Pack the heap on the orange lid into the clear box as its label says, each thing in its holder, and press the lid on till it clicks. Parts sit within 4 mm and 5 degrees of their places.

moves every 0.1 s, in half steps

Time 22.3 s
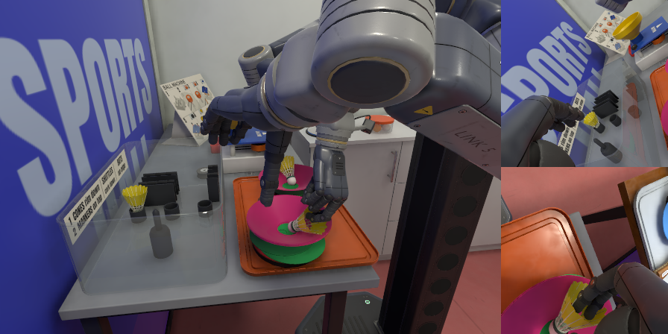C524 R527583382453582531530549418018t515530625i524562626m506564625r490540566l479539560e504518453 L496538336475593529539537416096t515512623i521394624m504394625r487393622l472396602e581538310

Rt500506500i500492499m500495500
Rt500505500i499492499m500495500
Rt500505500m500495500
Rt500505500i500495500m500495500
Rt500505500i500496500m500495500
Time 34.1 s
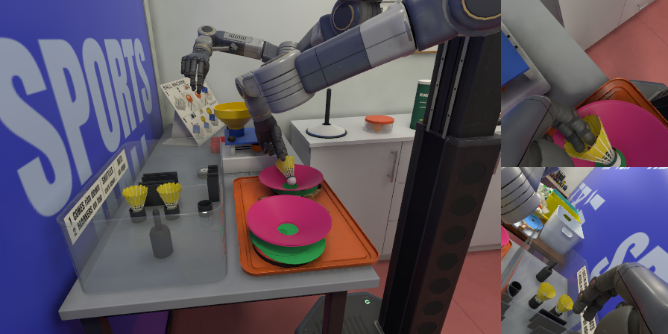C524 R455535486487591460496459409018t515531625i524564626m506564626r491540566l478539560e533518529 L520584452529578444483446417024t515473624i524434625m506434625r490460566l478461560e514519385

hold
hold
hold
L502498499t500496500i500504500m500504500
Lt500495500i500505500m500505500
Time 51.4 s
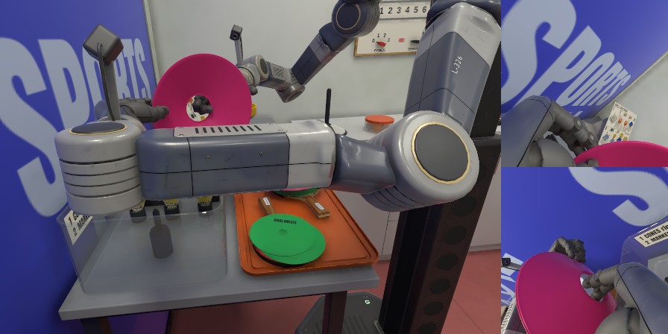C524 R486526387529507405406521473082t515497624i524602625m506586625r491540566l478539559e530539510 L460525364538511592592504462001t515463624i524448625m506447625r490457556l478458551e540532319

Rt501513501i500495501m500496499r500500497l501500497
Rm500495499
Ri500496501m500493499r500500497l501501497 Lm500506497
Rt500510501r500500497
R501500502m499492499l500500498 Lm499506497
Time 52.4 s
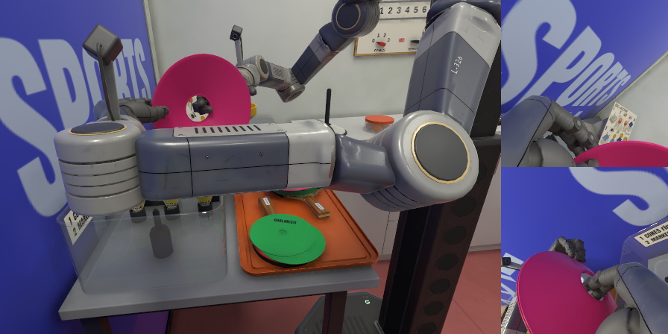C524 R486526387529507405406521473080t514498624i524598627m507586625r491540561l479540554e530539510 L460525364538511592592504462001t515463624i524448625m506447625r490457556l478458551e540532319

Rt500497500i500503499m500503499
Rt500497500m500504499
R504498501t500496500i500505499m500514500r500500502l500500502
Rt501497500i500508498m500513501l500500503
Rt501498500i500508498r500500502
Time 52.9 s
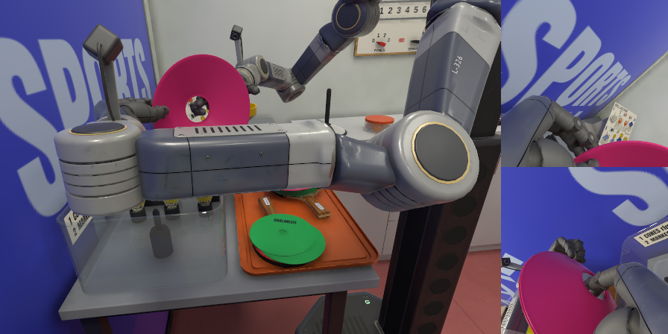C524 R486526387529507405406522473094t515492624i523602626m507601626r491540563l478540557e531539510 L460525364538511592592504462001t515463624i524448625m506447625r490457556l478458551e540532319

Rr500500502l500500502
Rr500500502
Ri501500500r500500502l500500501
R503498505i501499500l500500501e495490505
R496498520r500500501l501499501
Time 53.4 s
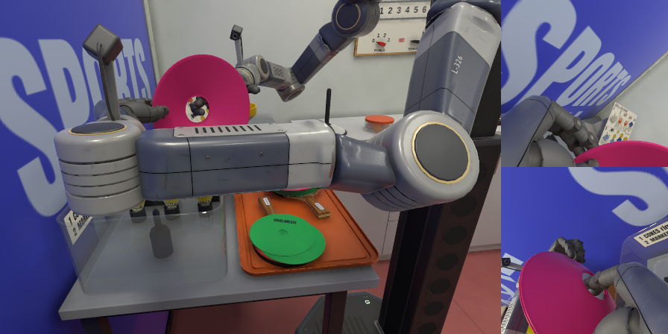C524 R486526387529507405406522473094t515492624i524600626m507602626r491540565l478540559e530539510 L460525364538511592592504462001t515463624i524448625m506447625r490457556l478458551e540532319

R492496535
R490496543i500503499
R491496545
R491496545
R491494539e518496516
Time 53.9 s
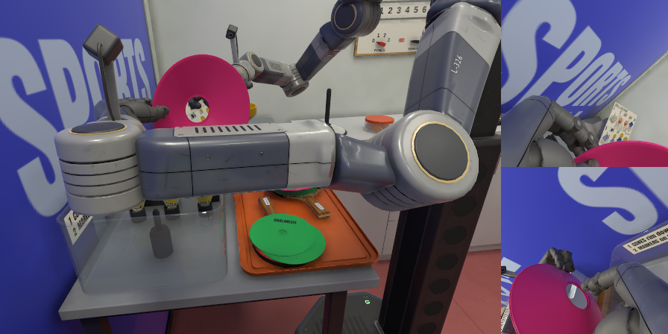C524 R483525399529507405406522473094t515492624i524599626m507602626r491540566l479539559e535536517 L460525364538511592592504462001t515463624i524448625m506447625r490457556l478458551e540532319

R495496524e508496509
hold
hold
hold
hold
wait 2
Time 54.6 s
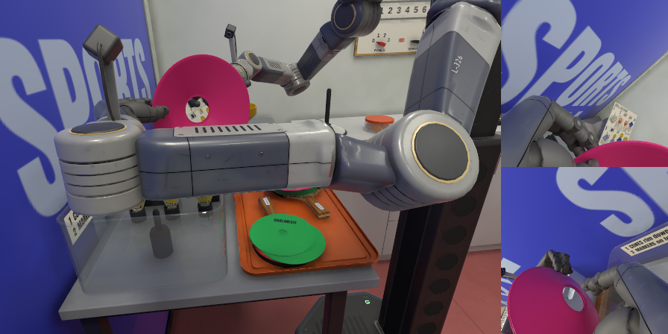C524 R482525401529507405406522473094t515492624i524599626m507602626r491540566l479539559e537536519 L460525364538511592592504462001t515463624i524448625m506447625r490457556l478458551e540532319

R512504481500506500500
R521506462498510499500
R522504459498510501500
R517502461498506501500
R514502466498504499500
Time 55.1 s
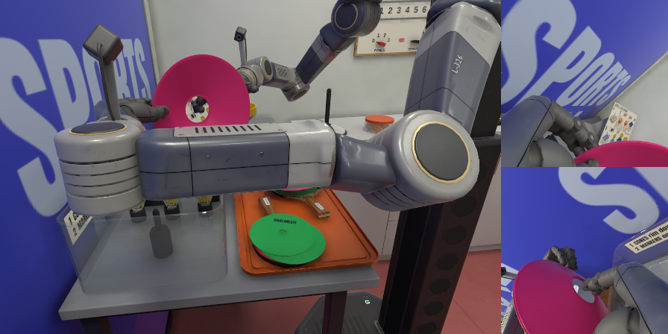C524 R486526391523506403405521479094t515492624i524599626m507602626r491540566l479539559e535539514 L460525364538511592592504462001t515463624i524448625m506447625r490457556l478458551e540532319

R510502472 Lm500505498
R510500472e492516471
R507500475
R504500485
hold
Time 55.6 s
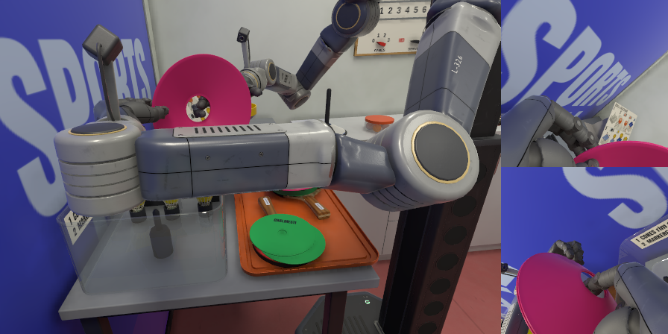C524 R487526385522506403404521479094t515492624i524599626m507602626r491540566l479539559e535545506 L460525364538511592592504462001t515463624i524448625m506447625r490457556l478458551e540532319

hold
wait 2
Rt500504500i500501499m500497500
Rt500505500i500500499m500496500
Rt500504500i500501499m500496500
Rt500504500m500496500
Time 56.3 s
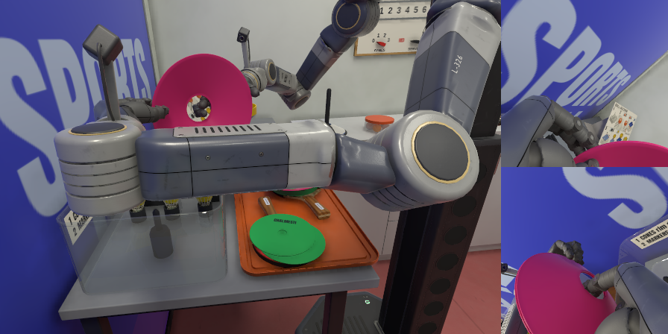C524 R487526385522506403404521480086t515497624i523596627m507598626r491540566l479539559e535545506 L460525364538511592592504462001t515463624i524448625m506447625r490457556l478458551e540532319

Rt500505500i500508498m500496500
Rt500499500m500496500
Rt500498500m500495500
Rm500495500
Rm500495500
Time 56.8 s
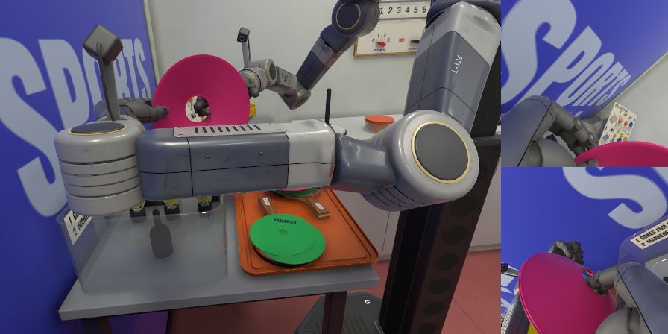C524 R487526385522506403404521480086t515496624i523603625m507591626r491540566l479539559e535545506 L460525364538511592592504462001t515463624i524448625m506447625r490457556l478458551e540532319

Rm500495500
Rm500495500 Lm499506497
Rm500495500
Rm500495500 Lm500506497
Rm500495500
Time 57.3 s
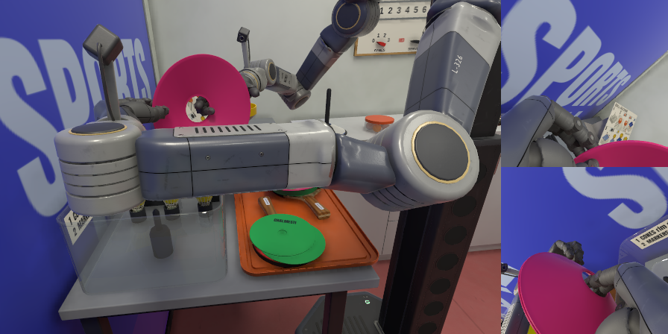C524 R487526385522506403404521480082t515496624i523603625m507584626r491540566l479539559e535545506 L460525364538511592592504462001t515463624i524448625m506447625r490457556l478458551e540532319

Rt500504501i500499501m500499500
Rt500509501i500496501m499498499r499501498l500501498
Rt500512501i500495501m499496498r500500497l500500497
Rm500495499r500500497l501500497
Rt501509500i500496501m500493499r500500497l501500498
